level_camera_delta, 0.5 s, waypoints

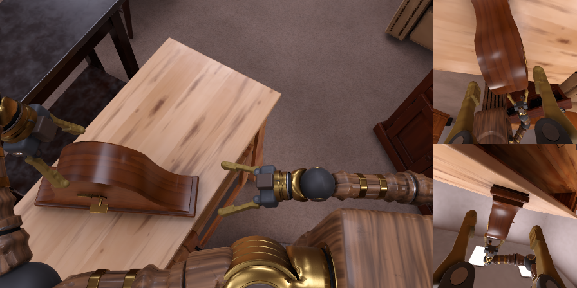R 8 762 246, -94 32 7, -7 0 -100, 100. L -302 603 264, 29 96 -4, 9 1 100, 100. Camera 1648, -2 90 43, 100 2 0

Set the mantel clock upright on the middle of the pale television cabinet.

R500456500499499500500 L500456500500499500500
